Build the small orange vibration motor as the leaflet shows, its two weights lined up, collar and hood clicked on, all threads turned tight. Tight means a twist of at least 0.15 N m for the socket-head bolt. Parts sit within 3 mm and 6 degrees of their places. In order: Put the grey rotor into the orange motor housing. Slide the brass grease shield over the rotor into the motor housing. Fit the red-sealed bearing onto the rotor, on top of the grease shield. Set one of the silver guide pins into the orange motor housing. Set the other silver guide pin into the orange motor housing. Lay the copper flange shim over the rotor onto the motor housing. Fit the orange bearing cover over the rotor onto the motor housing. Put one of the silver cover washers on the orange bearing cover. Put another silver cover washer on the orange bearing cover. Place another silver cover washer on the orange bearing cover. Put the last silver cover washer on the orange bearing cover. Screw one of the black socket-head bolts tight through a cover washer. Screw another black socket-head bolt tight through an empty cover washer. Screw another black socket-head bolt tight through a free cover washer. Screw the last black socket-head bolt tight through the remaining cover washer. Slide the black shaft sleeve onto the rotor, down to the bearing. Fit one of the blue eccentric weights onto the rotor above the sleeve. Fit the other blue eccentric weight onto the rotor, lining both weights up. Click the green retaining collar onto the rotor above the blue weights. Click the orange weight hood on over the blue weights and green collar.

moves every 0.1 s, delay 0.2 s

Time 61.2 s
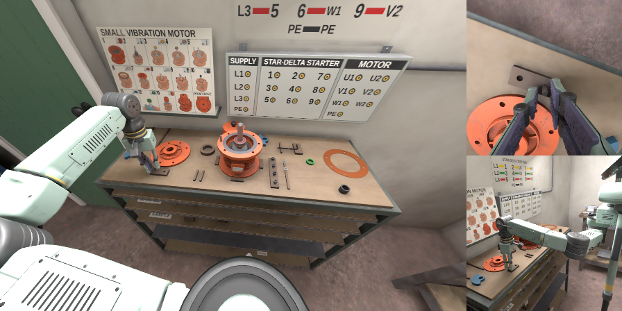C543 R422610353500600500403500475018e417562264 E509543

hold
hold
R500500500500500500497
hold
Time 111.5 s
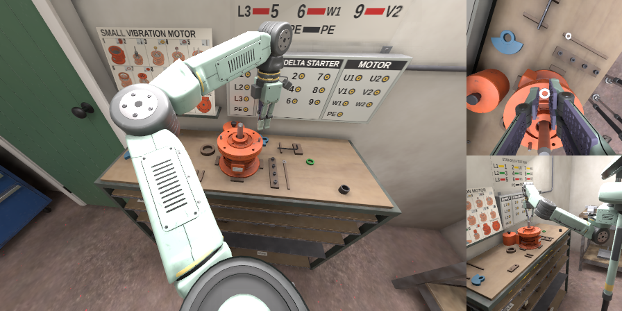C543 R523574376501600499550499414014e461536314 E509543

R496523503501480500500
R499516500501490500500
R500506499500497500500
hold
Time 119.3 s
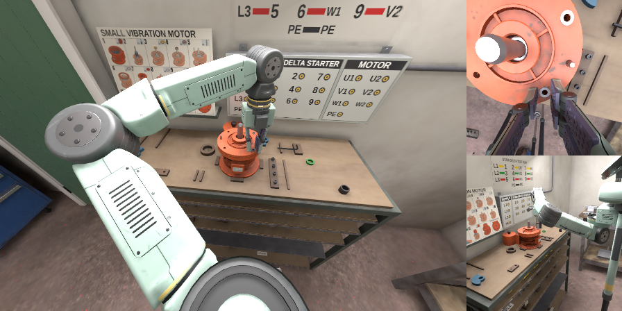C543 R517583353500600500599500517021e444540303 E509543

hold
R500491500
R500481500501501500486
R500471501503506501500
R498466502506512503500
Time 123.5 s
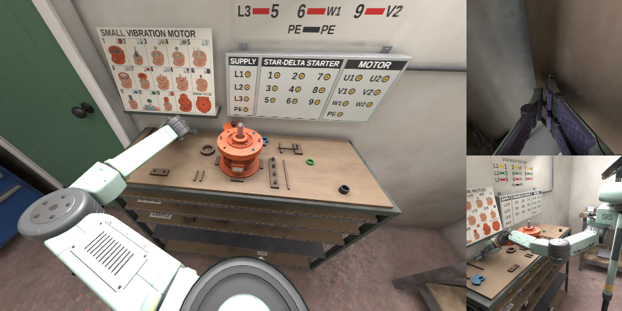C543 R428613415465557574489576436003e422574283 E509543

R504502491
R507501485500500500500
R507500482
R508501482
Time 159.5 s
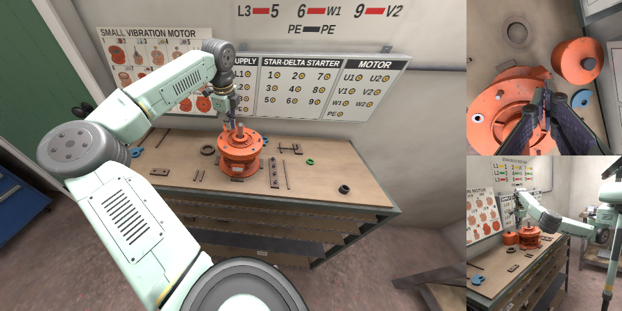C543 R496581381509598518545479587001e439546300 E509543

R500505500
R500509500
hold
R500503500
hold
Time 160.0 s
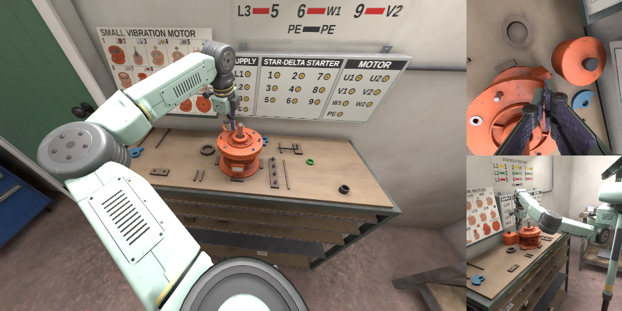C543 R496583381509598519545479587001e438547300 E509543

hold
R500500500500500500500
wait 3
R500500500500500500509
hold
R500501500500500500518
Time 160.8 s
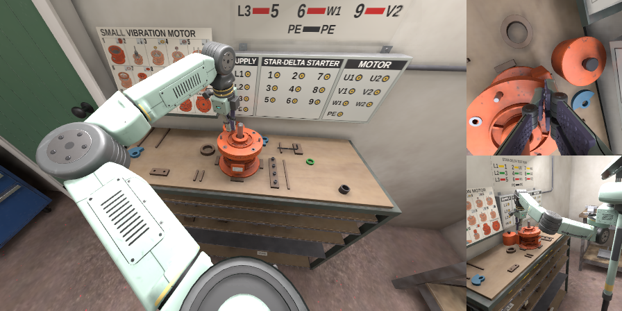C543 R496583381509598519545479587001e438547300 E509543

R498501498
R497501496500500499500
R497501495
R497501495501500500500
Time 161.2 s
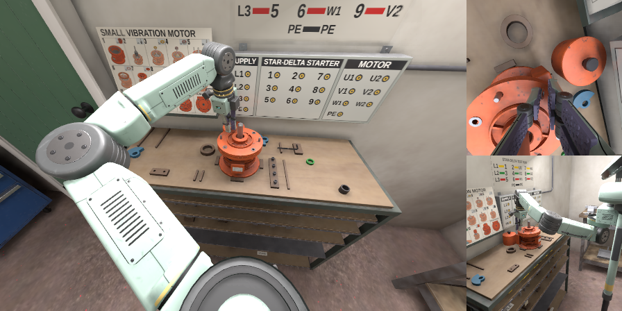C543 R495582380510598519545479587019e437547299 E509543

R497499495501500500500
R497499495
hold
hold
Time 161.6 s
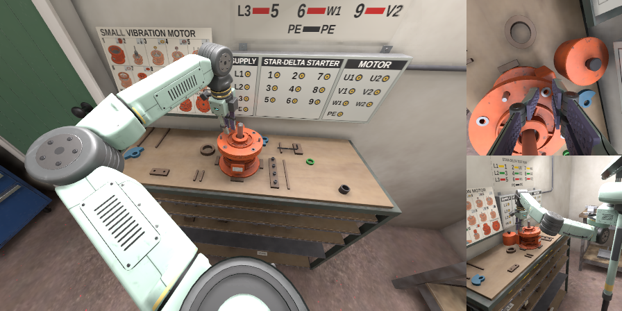C543 R494582378510597520545477587024e435547296 E509543

hold
R500487500
R500473500499499500505
R501459499498498500500
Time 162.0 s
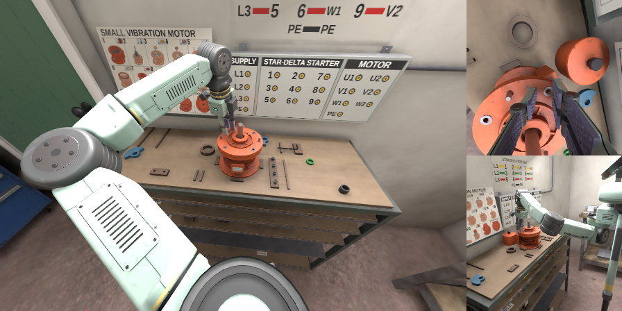C543 R494582378510597520545478587024e436546296 E509543

R504453497497498501500
R514459487497497501500
R526472477497496501500
R533486470496496502500e511487501
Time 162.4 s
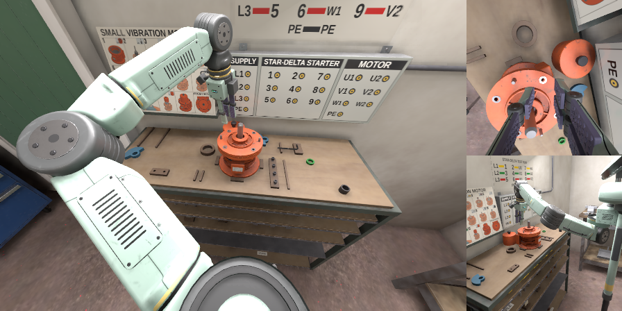C543 R495564377509598517542481588029e442536297 E509543

R538496466496497502500e508499509
R539502465497497501500e507502510
R538505465497497501500
R536513466496497501500
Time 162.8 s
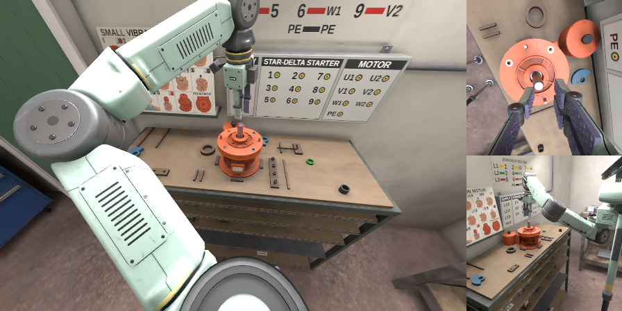C543 R511559363506599513538486591029e446533299 E509543

R534523469496497501500e508505512
R529534474496496501500e505518519
R524541478496496501500e504518517
R520545482496497501500
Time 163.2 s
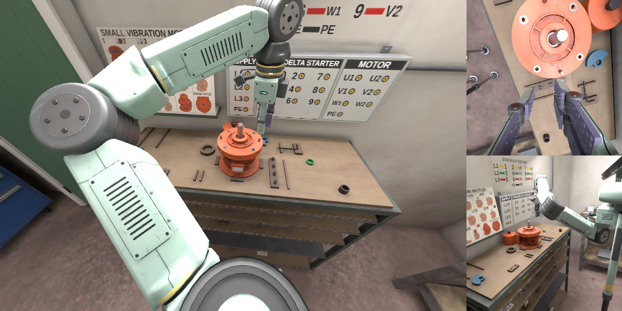C543 R526566350503600508534491594029e449535304 E509543

R517546484496497501500
R516548485496497501500
R514548486497497501500
R511540490498498500500e503514511
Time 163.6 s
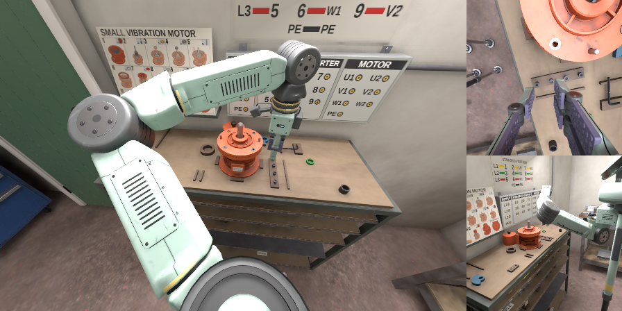C543 R535585342501600503529497596029e451539309 E509543

R507530494499499500500e501513509
R503517497
R501505499
hold
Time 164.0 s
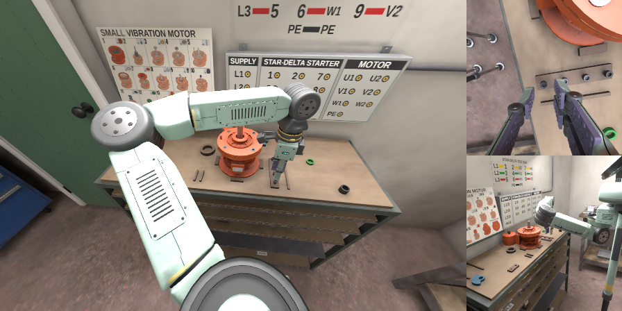C543 R539602338500600500526500597029e453544313 E509543

hold
hold
hold
R500509500500500500492
R500518500
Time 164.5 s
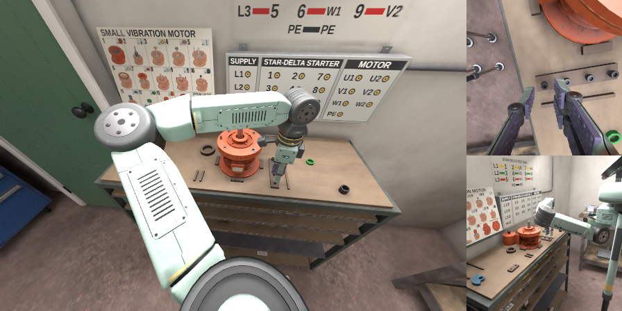C543 R539602338500600500526500597029e452544313 E509543

R500519500
R500513500
R500507499
hold
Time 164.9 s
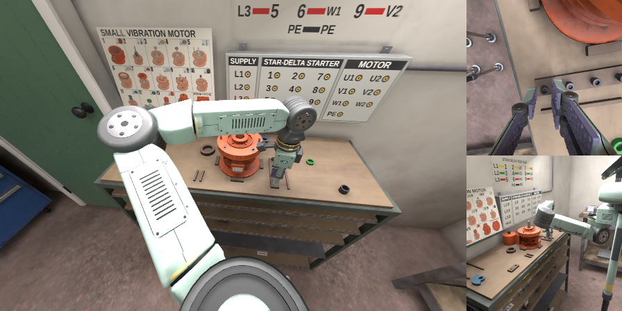C543 R539608338500600500526500597021e452547314 E509543

hold
R500500500500500500487
hold
hold
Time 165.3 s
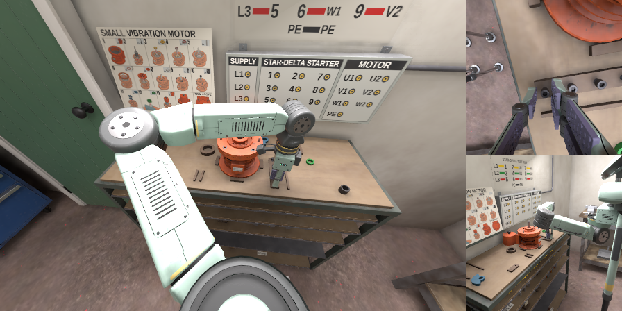C543 R539609338500600500526500597021e452547314 E509543

hold
hold
hold
R500499500500500500496
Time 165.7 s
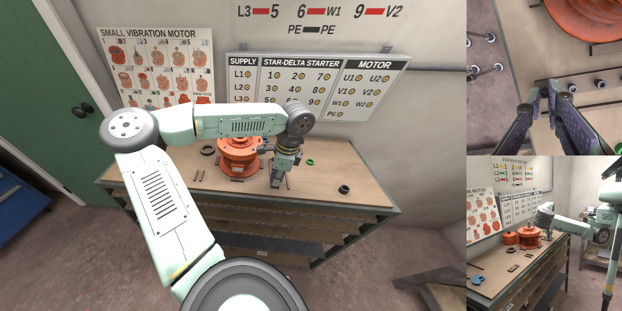C543 R539610338500600500526500597011e452547314 E509543

hold
hold
hold
hold
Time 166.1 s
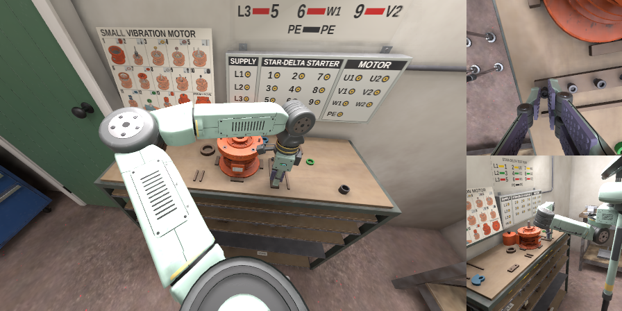C543 R539609338500600500526500597011e452547314 E509543

hold
R500494500
R500488500
R499486500
R499485501
R498479505500497500500
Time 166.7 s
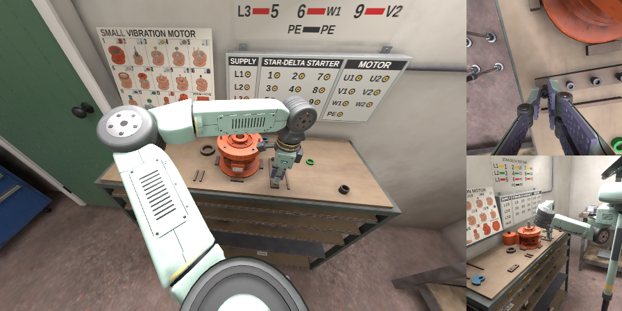C543 R539605338500600500526500597011e452545313 E509543

R496472509500493500500
R494464513499490500500e502487494
R493458515500488500500e504485494
R493454517500487500500
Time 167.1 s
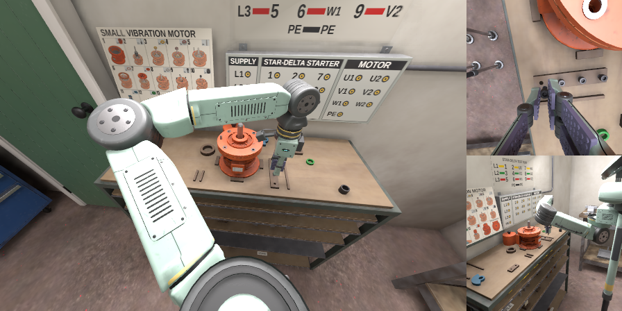C543 R537593341500600500517500598011e453540311 E509543

R492455518500487500500
R489461525500486500500
R486469532500486501500
R483484538500486501500
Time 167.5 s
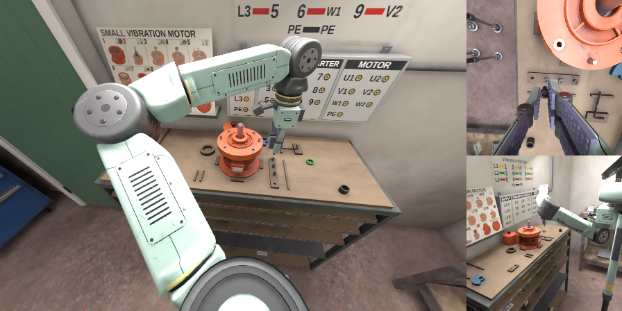C543 R533574350501600500497500600011e455532308 E509543

R481496544501487500500
R479505546501487500500
R481510543501488500500
R486515532501491500500e504511510
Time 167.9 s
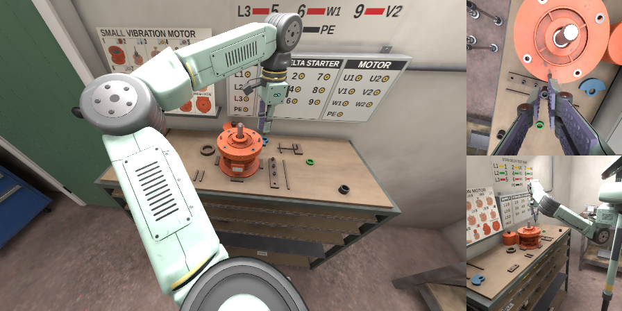C543 R525571368500600499477501597011e459531310 E509543

R491518521501494501500e500512508
R496512510501497501500
R499504503
hold
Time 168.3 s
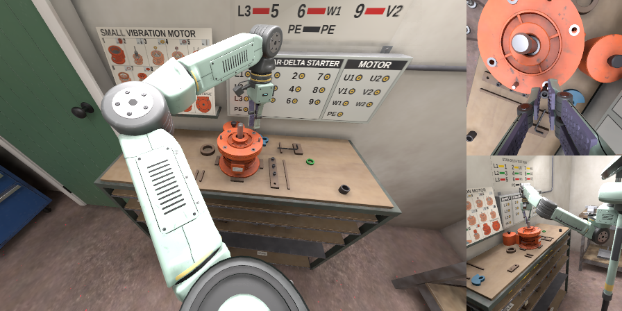C543 R520577377500600499468500595011e460535313 E509543

hold
hold
R499502500
R498504500
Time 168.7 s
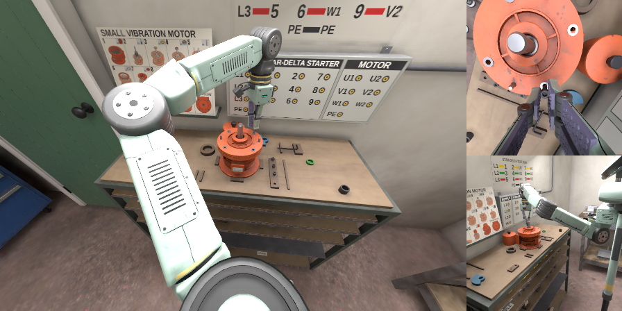C543 R520577378500600500468500595010e460536313 E509543

R499505500
R500505499
R500505499
R500505500
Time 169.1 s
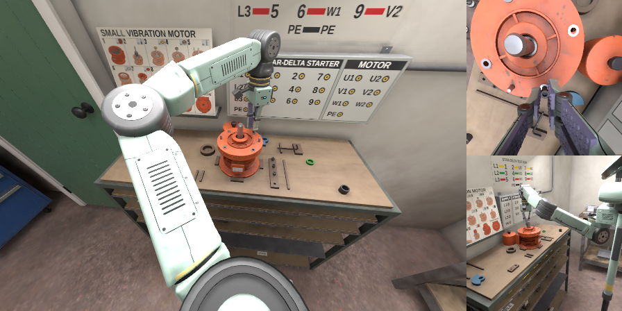C543 R520579377500600500468500595010e459536313 E509543

R500504500
R500504500
R500504500
R500505500
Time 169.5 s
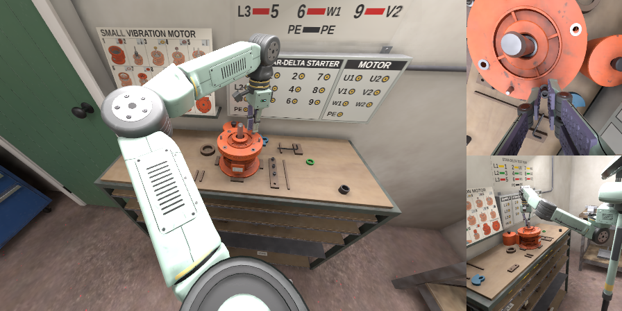C543 R520581377500600500468500595010e459537313 E509543

R500505500
R499504500
R499499500
hold
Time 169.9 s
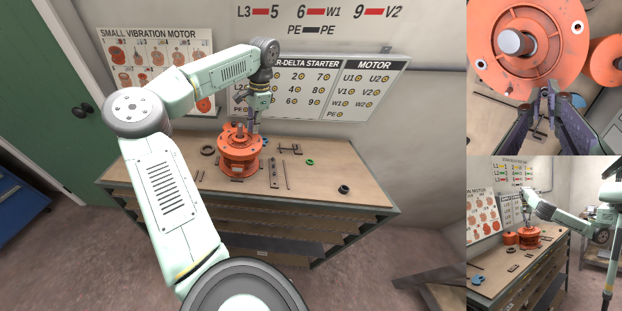C543 R520582378500600500468500595010e458538314 E509543

hold
hold
hold
hold
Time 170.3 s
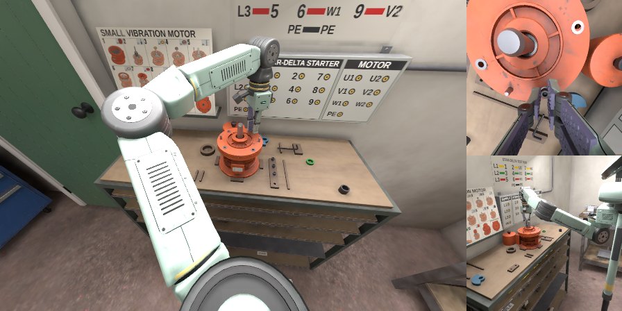C543 R520582377500600500468500595009e458537313 E509543

R498499500500522500500
R498499500500544500500
R498499500500552500500
R498499500500553500500
R498499501500554500500
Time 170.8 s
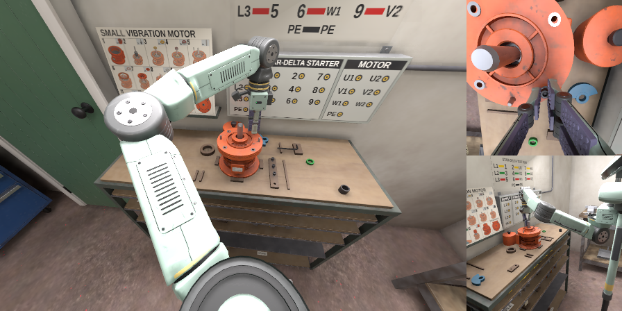C543 R520582377501600500518500598009e458541315 E509543

R498498501501555500500
R498498501501555500500
R499498501500554500500
R499498501500553500500e501505503
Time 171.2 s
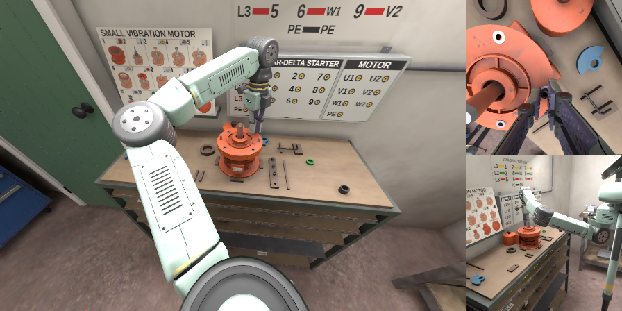C543 R519582377501600500584500555010e457546317 E509543

R499498501501554500500e500500500
R499498501501554500500
R499498501500553500500e501499500
R499498501500553500500e501495499
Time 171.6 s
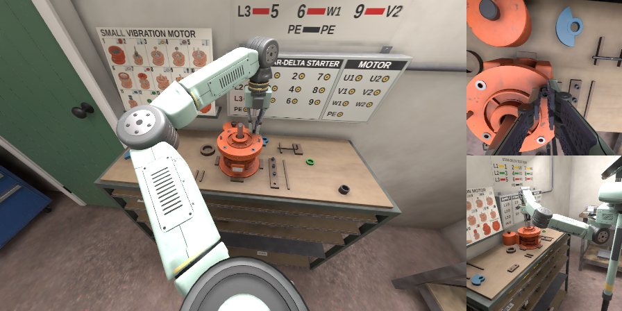C543 R519582378500600500597500478009e457548318 E509543

R499498501501554500500
R499498501501553500500e500499500
R499498501500554500500e501496499
R500498501500553500500
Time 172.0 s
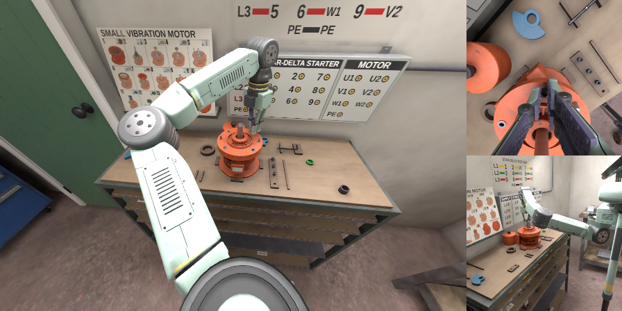C543 R520582378500600500552500414009e457548318 E509543

R500498501500554500500e501504502
R500498500500554500500e501497499
R500498500501554500500
R499498500501553500500e499501500
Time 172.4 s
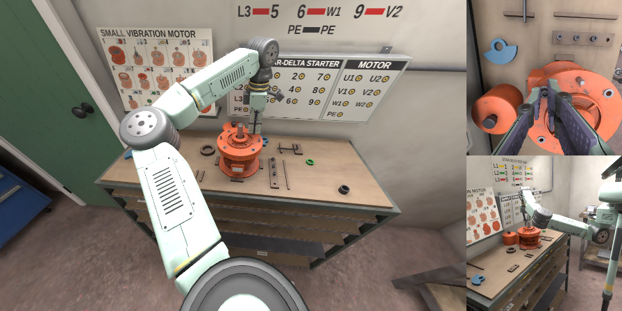C543 R520582378500600500475500403009e458548318 E509543

R499498500500553500500e501495499
R499498500500553500500
R499498500500553500500e501501501
R500498500500553501500e501494498
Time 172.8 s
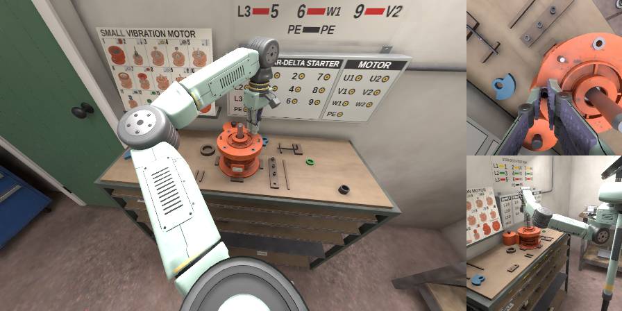C543 R520582378501600500413501451009e457548318 E509543

R499498500501554501500
R499498500501553500500
R499498500500550500500
R499498500500531500500
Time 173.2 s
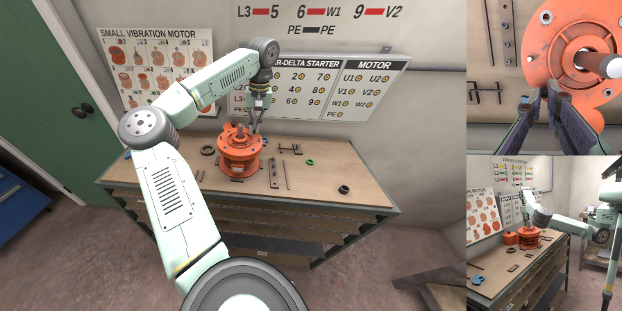C543 R520582378500600500404500528009e457549319 E509543

hold
R499498500501502501500
hold
hold
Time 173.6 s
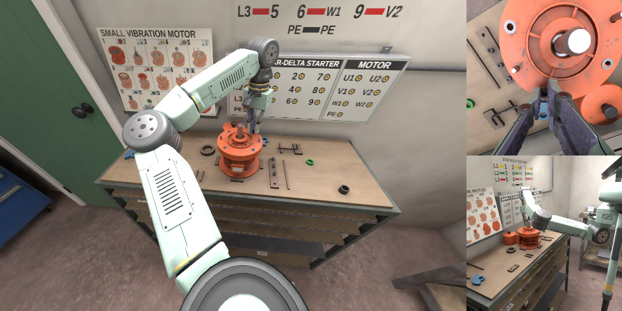C543 R520582377500600500415500553009e458551319 E509543

R500500500500500500500
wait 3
R500498500500475500507
R499498501500451500500
R500499501500443501500
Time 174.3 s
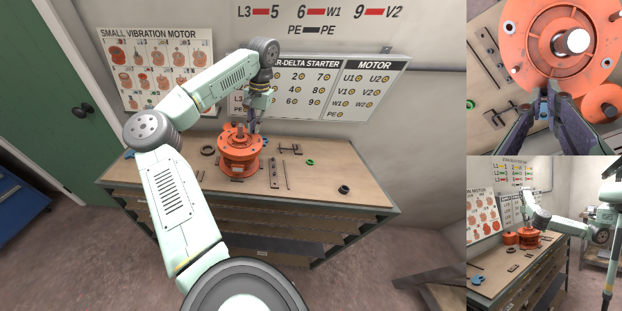C543 R520582377500600500413500550009e458550319 E509543

R500500500500442501500
R500500501500443501500
R500499501500441501500
R500500501500441501500
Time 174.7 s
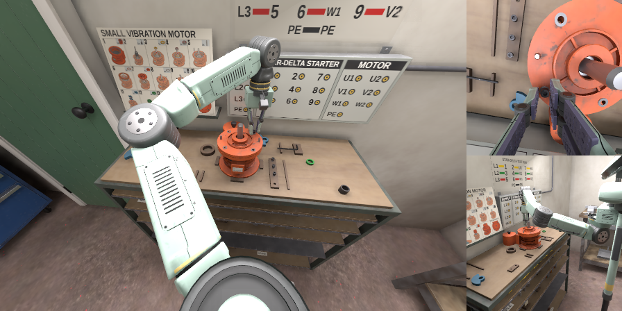C543 R520582378499600499405499468016e458545317 E509543

R500500500501443501500
R499500500501443501500e502483492
R499500499501442501500e501490495
R500500500501442501500e500498499
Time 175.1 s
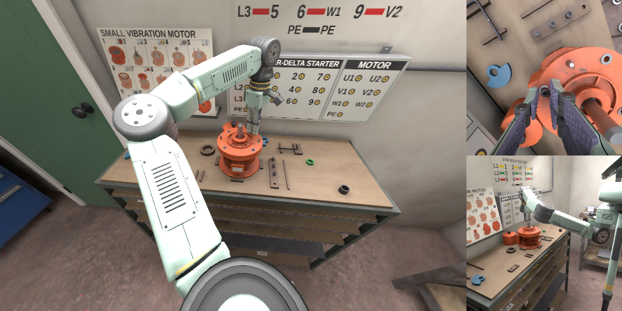C543 R520582378498600499464498407016e460539315 E509543

R500500500501443501500e501498499
R500500500501444501500e501500500
R500500500501443501500e500501501
R500500500501442502500e500502502
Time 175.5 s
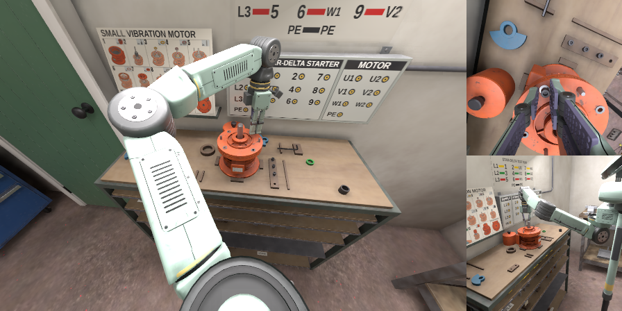C543 R520581378498600498548499412016e460538315 E509543

R500500499501442502500
R500500499501443502500e500501500
R499500499502442502500
R500501500502442502500e500501501
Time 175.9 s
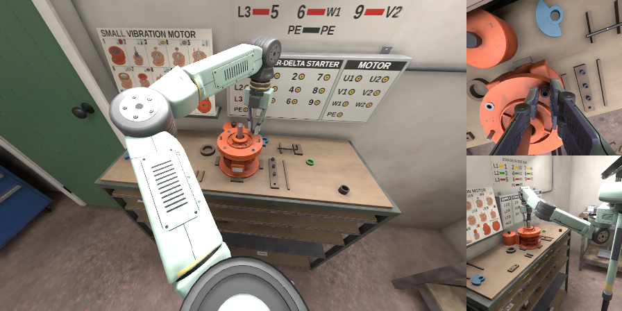C543 R520582378497600498598502479016e460538315 E509543

R501500499502443502500e501501501
R501500500501442502500e501503502
R500500500502442502500e502500501
R501500500502441502500e501499500
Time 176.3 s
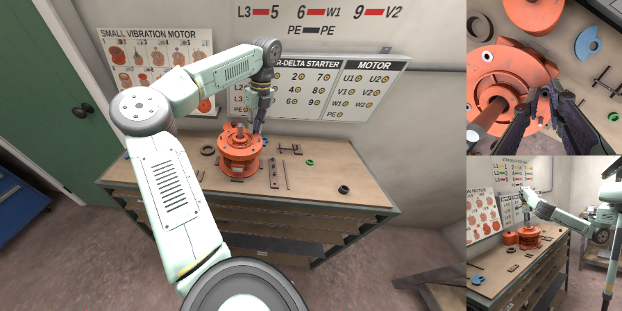C543 R520582377497600497580504560016e461538315 E509543

R500500500502442502500e501500501
R501500500502442502500
R501500500502447502500
R500499500501467502500
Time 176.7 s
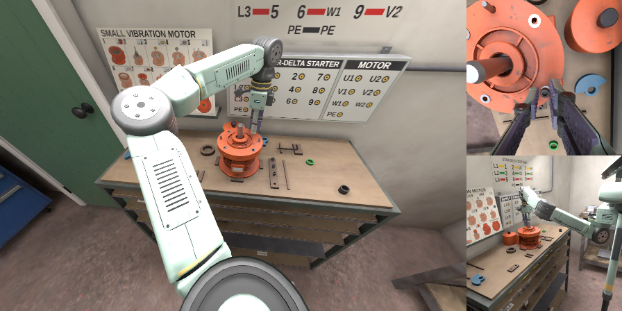C543 R520582378496600497504504600016e461537315 E509543

R500500500500487501500
hold
hold
hold
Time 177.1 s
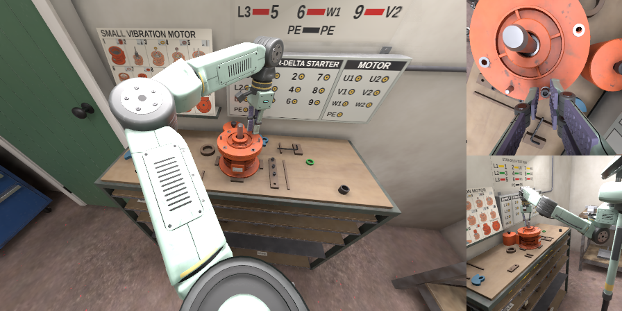C543 R520582377495600496464502593016e463534314 E509543

hold
hold
R500501500
hold
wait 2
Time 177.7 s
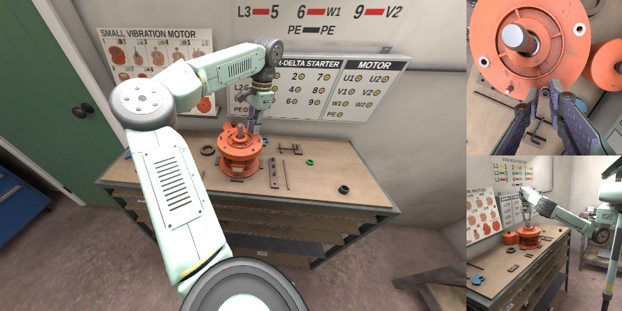C543 R520582377495600496464502593016e463534314 E509543

hold
R500499500500504500492
R500499500499522499500
R499500500498542498500
R500500499498551498500
R499500500498554498500
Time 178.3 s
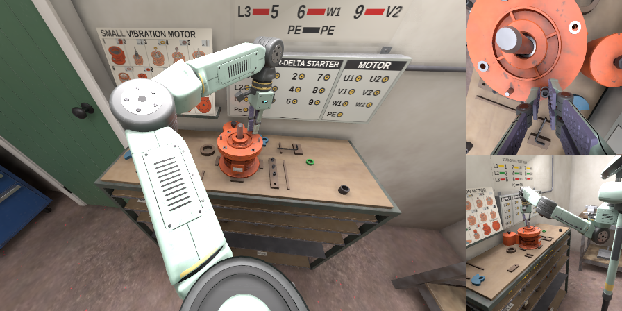C543 R520582378496600496486503599011e462536315 E509543

R500500500497553498497e498517508
R500500500497553498500
R500500500497553498500
R500500500497553498500
